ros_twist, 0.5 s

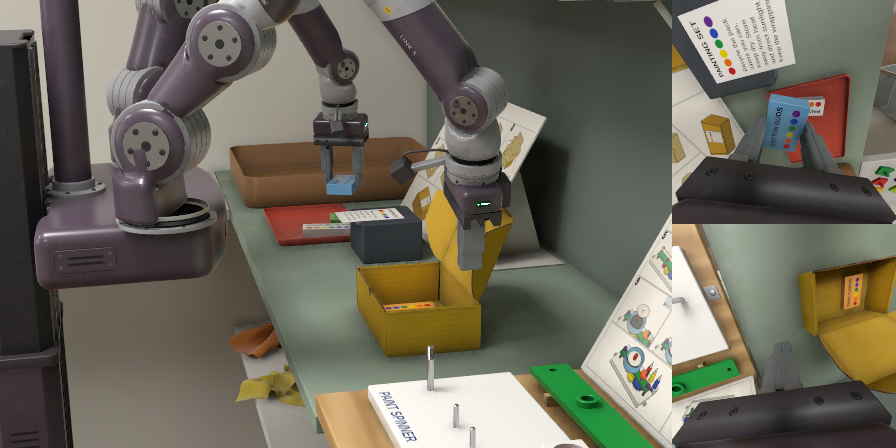R 440 -291 168, 7 26 -96, 3 96 26, 0. L 427 417 126, 7 18 -98, -90 44 1, 48. Base. Camera -5 -1613 584, 19 95 -26, 98 -21 -2

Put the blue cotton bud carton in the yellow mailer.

right_twist: {linear: {x: 0.000, y: -0.001, z: 0.000}, angular: {x: 0.00, y: 0.00, z: 0.00}}
right_gripper: {position: 0.005}
left_twist: {linear: {x: -0.022, y: -0.301, z: -0.001}, angular: {x: -0.01, y: 0.01, z: -1.69}}
left_gripper: {position: 0.038}
cmd_vel: {linear: {x: 0.000, y: 0.000}, angular: {z: 0.000}}
